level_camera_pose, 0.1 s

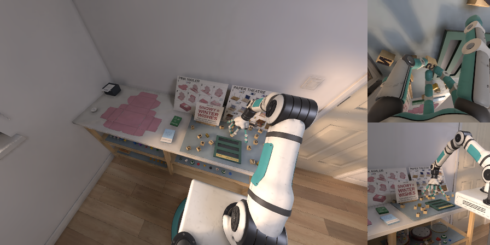R 376 771 515, -24 96 -14, -87 -28 -40, 19, tips 0 -18 146, 101 -33 139, 11 16 147, -9 12 145, -101 -33 139. Base. Camera 828, 0 78 62, 100 0 0
R594693379476596486413472460019t500500500i500500500m500500500r500500500l500500500 B500500500

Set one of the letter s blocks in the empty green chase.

R594694379476596486413472460004t500502499i499500500m497494497l501501501
